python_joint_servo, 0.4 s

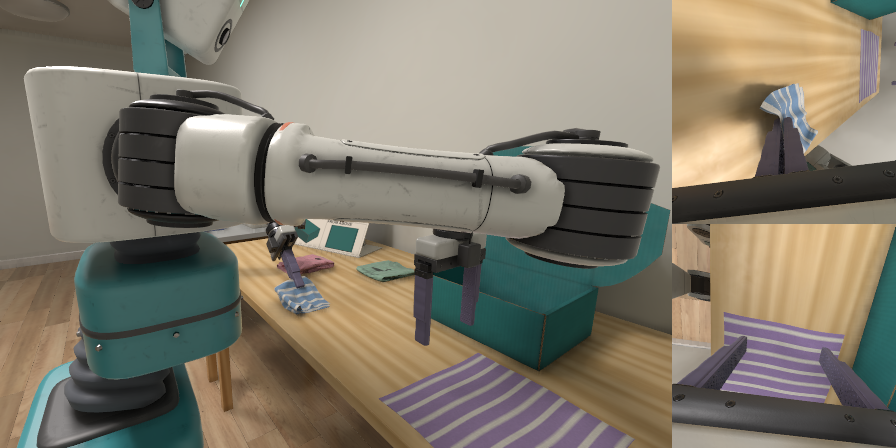R joints 83 42 -87 101 -95 89 -33, 464 -189 107, 0 0 -100, 100 3 0, 110. L joints 36 73 -56 93 -57 65 1, 404 283 42, 2 -71 -70, 2 -70 71, 3. Torso joints 374. Base. Camera 3 -558 405, 52 83 -20, 85 -53 0
right.servo_j([1.448, 0.741, -1.512, 1.765, -1.663, 1.561, -0.578])
right.gripper.move(0.110)
left.servo_j([0.632, 1.273, -0.978, 1.616, -0.998, 1.129, 0.011])
left.gripper.move(0.003)
torso.move(0.374)
base.move(0.000, 0.000, 0.000)

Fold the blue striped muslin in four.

right.servo_j([1.448, 0.740, -1.512, 1.764, -1.663, 1.561, -0.577])
left.servo_j([0.604, 1.271, -0.972, 1.498, -0.960, 1.180, -0.110])
left.gripper.move(0.000)
